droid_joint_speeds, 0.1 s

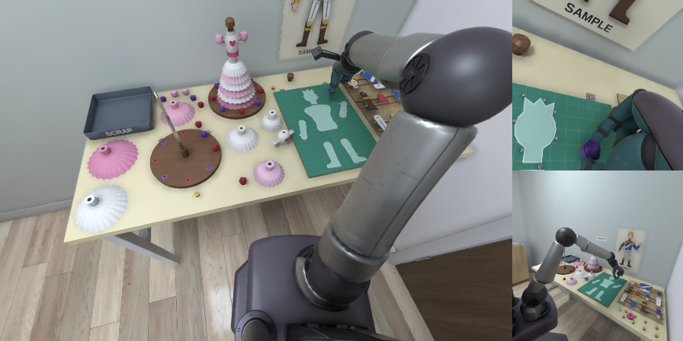R joints 19 28 12 87 -13 29 10, 649 -93 54, 0 0 -100, 98 -19 0, 8, tips 15 30 124, 15 62 125, 7 44 64, -10 41 57, -21 41 52. Torso joints 436. Base. Camera 10 155 547, 52 2 -86, 3 -100 0

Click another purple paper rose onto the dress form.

[-0.37, -0.36, -0.06, 0.03, -0.11, 0.36, 0.37, 1.00, 0.000, 0.000, 0.000, 0.000, 0.000, 0.000, 0.000, 0.000, 0.000, 0.000, 0.000, 0.000, 0.000, 0.000, 0.000, 0.000, 0.000, 0.000, 0.00]
